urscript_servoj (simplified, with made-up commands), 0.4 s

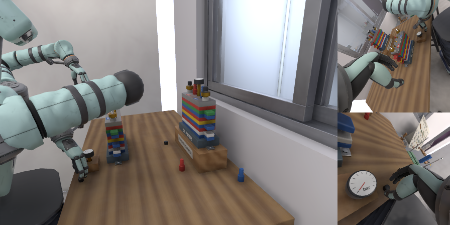R joints 116 16 -89 127 -120 130 -15, 269 -38 830, 0 0 -100, 22 -98 1, 29, tips 13 19 104, 20 60 105, 5 60 105. L joints 99 127 -64 122 -63 83 117, 371 340 1041, 0 0 -100, -50 87 0, 34, tips 13 -16 104, 20 -62 105, 5 -63 105. Torso joints 136. Base. Camera 222 -668 1180, 50 82 -28, 84 -53 -5
right: servoj([2.0310, 0.2737, -1.5530, 2.2240, -2.0953, 2.2761, -0.2576])
right: rq_move(165)
right: set_thumb([0.013, 0.019, 0.104])
right: set_index([0.020, 0.060, 0.105])
right: set_middle([0.005, 0.060, 0.105])
left: servoj([1.7283, 2.2177, -1.1168, 2.1316, -1.0915, 1.4567, 2.0364])
left: rq_move(146)
left: set_thumb([0.013, -0.016, 0.104])
left: set_index([0.020, -0.062, 0.105])
left: set_middle([0.005, -0.063, 0.105])
set_torso([0.136])
set_base([0.000, 0.000, 0.0000])

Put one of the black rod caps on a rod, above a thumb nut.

right: servoj([2.0072, 0.2585, -1.5892, 2.2164, -2.1207, 2.2500, -0.2360])
right: rq_move(164)
left: servoj([1.7294, 2.2187, -1.1152, 2.1313, -1.0913, 1.4588, 2.0364])
left: set_index([0.020, -0.063, 0.105])
